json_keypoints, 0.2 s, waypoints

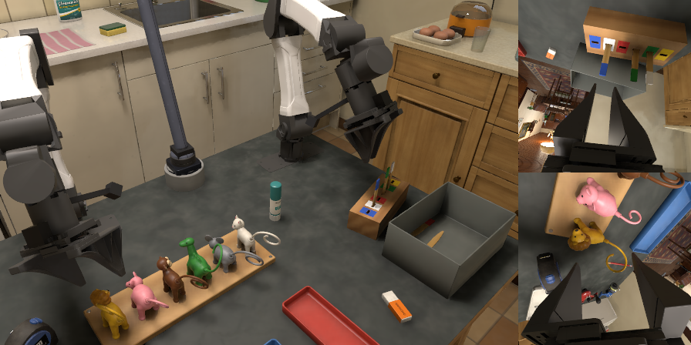R 324 -299 125, 53 3 -85, 59 71 39, 75. L 353 268 162, 60 10 -80, -23 97 -5, 24. Camera 852 -360 637, -68 47 -56, 57 82 0
{"right": {"points": [260.1, -301.7, 227.2, 295.6, -332.1, 106.9, 351.8, -265.1, 144.1]}, "left": {"points": [281.0, 256.0, 257.9, 347.5, 289.2, 161.1, 357.7, 246.0, 163.5]}}

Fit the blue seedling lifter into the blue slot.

{"left": {"points": [247.2, 219.1, 210.7, 322.8, 268.3, 128.5, 336.7, 225.8, 128.0]}}
